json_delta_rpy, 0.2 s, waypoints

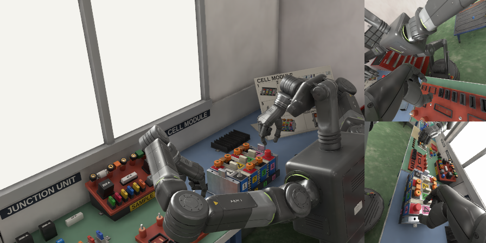R 337 -96 1017, 0 0 -100, 38 93 0, 17, tips 14 24 124, 15 70 125, 6 43 74, -10 40 66, -21 39 60. L 328 335 1003, 0 -1 -100, 76 65 0, 20, tips 15 -22 124, 15 -71 126, 7 -43 74, -10 -40 66, -22 -39 59. Base. Camera -412 1020 1724, 68 -61 -41, -69 -72 -8

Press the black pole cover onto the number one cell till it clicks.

{"right": {"position": {"x": -0.3, "y": -16.2, "z": 1.5}, "rotation": {"roll": 0.0, "pitch": 0.0, "yaw": 10.0}, "thumb": {"thumb_x": 0.2, "thumb_y": 0.1, "thumb_z": 0.0}, "index": {"index_x": -0.1, "index_y": -0.4, "index_z": 0.0}, "middle": {"middle_x": -0.1, "middle_y": -0.5, "middle_z": -0.3}, "ring": {"ring_x": 0.0, "ring_y": 0.2, "ring_z": -0.2}, "little": {"little_x": 0.2, "little_y": 0.0, "little_z": 0.0}}, "left": {"position": {"x": 0.0, "y": -0.8, "z": 0.3}, "thumb": {"thumb_x": 0.1, "thumb_y": -0.1, "thumb_z": 0.0}, "index": {"index_x": 0.0, "index_y": -0.4, "index_z": 0.1}, "middle": {"middle_x": 0.0, "middle_y": 0.0, "middle_z": 0.1}, "ring": {"ring_x": 0.0, "ring_y": 0.0, "ring_z": 0.1}, "little": {"little_x": 0.5, "little_y": -0.1, "little_z": -0.6}}, "base": {"forward": -0.1, "left": 0.0, "turn_left": 0.0}}
